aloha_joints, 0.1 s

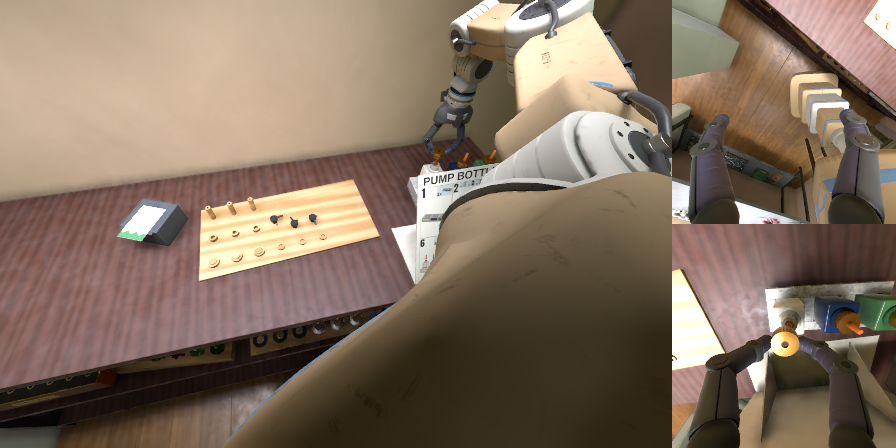R joints 110 74 -139 44 -72 25 -162, 253 -718 989, 0 0 -100, -72 -69 0, 26, tips 0 -20 145, 0 22 146. L joints 155 29 -133 96 -84 52 -131, 355 311 1280, 0 0 -100, 0 -100 0, 126, tips 0 75 146, 0 -74 147. Torso joints 605. Base. Head -48 53. Camera 65 -57 1466, 40 -44 -80, -74 -67 0
[2.699, 0.498, -2.321, 1.676, -1.464, 0.910, -2.294, 1.00, 0.000, 0.075, 0.146, 0.000, -0.074, 0.147, 1.924, 1.285, -2.426, 0.762, -1.261, 0.438, -2.832, 0.20, 0.000, -0.020, 0.145, 0.000, 0.022, 0.146, 0.605, 0.000, 0.000, 0.000, -0.839, 0.930]

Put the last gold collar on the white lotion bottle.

[2.698, 0.497, -2.322, 1.675, -1.464, 0.911, -2.295, 1.00, 0.000, 0.075, 0.146, 0.000, -0.074, 0.147, 1.883, 1.265, -2.439, 0.720, -1.235, 0.485, -2.838, 0.09, 0.000, 0.000, 0.137, 0.000, -0.009, 0.132, 0.605, 0.000, 0.000, 0.000, -0.839, 0.930]
